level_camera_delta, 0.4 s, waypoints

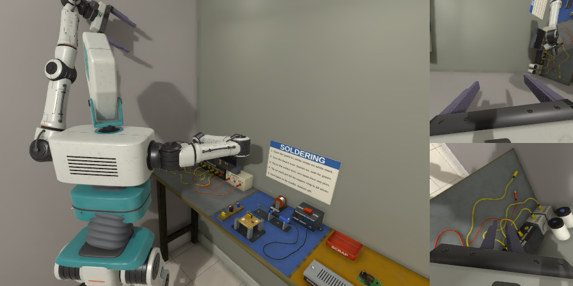R -108 616 1254, -15 87 48, 10 -46 88, 24. L -420 -100 1192, 67 45 60, -12 85 -51, 128. Base. Camera 1516, 1 34 94, 100 -4 0

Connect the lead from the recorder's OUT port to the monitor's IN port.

R400520550483524537500 L501500500500500498500
